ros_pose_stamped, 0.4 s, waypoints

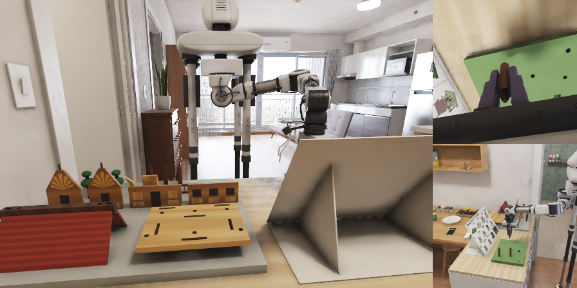R 680 240 96, -1 0 -100, -100 0 1, 15. Base. Camera 1323 -125 344, -97 8 -23, 9 100 -1
pose: {position: {x: 0.6805, y: 0.2397, z: 0.0958}, orientation: {x: 0.708, y: -0.706, z: -0.001, w: 0.003}}
gripper: {position: 0.0150}
base: {forward: 0.0000, left: 0.0000, turn_left: 0.000}

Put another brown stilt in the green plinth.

pose: {position: {x: 0.7083, y: 0.3505, z: 0.0969}, orientation: {x: 0.711, y: -0.703, z: 0.002, w: -0.001}}
gripper: {position: 0.0000}
base: {forward: 0.0001, left: 0.0002, turn_left: 0.000}
